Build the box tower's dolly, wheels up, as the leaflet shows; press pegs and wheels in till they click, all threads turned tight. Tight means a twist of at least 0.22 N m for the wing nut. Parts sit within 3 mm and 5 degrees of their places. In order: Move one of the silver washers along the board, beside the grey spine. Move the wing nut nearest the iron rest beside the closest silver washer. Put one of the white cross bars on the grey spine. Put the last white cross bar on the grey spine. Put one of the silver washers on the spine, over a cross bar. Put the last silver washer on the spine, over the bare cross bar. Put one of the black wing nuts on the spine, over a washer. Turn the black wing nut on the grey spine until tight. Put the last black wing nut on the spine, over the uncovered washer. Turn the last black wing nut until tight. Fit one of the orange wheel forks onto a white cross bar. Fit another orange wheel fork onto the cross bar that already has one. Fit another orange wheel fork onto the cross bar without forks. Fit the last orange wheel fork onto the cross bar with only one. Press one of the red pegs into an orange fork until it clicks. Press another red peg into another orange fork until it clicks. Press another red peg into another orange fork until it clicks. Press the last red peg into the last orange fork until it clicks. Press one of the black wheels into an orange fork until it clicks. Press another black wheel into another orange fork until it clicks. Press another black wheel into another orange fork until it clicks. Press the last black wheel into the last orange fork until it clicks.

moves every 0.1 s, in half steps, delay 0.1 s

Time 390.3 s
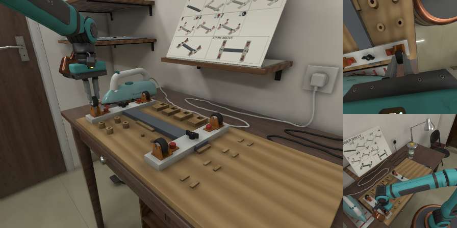C523 R427558428500600500427500431017

R500512498
R500512498
R498512498
R498512498
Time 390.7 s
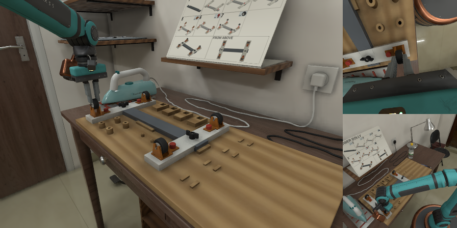C523 R427560428500600500427500431017

R498512498
R500512498
R500512498
R500512498
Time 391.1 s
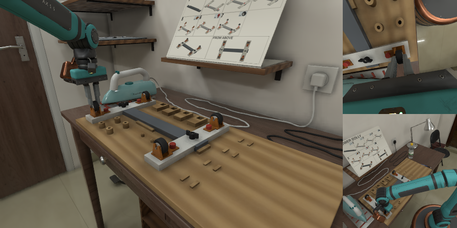C523 R427562428500600500427500431017

R500512498
R499512496
R500512498
R500512498
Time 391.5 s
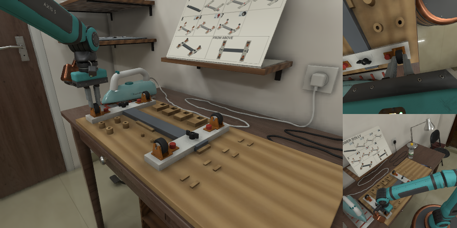C523 R427565428500600500427500431017

R498514498
R498518498
R498524498
R498528498
R498530498
R498532498
hold
R498498500
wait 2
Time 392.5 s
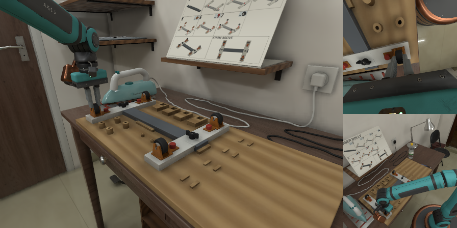C523 R427565428500600500427500431017

hold
R500500498502500500500
hold
hold
hold
